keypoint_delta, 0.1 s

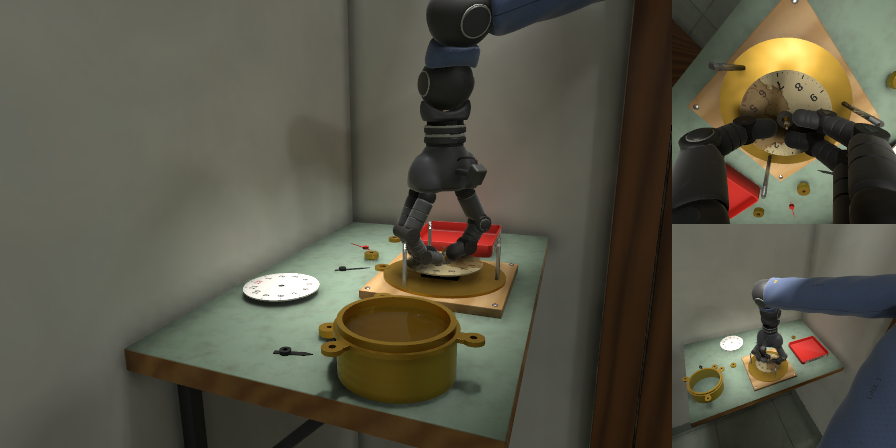R 157 241 742, 0 100 0, -94 0 -35, 12, tips 0 -20 159, 15 19 160, -15 11 160. Base. Camera 279, -1 23 97, 100 3 0

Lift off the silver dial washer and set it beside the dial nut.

R500501500496499498504499502t500502500i500499500m500499499 B500500500
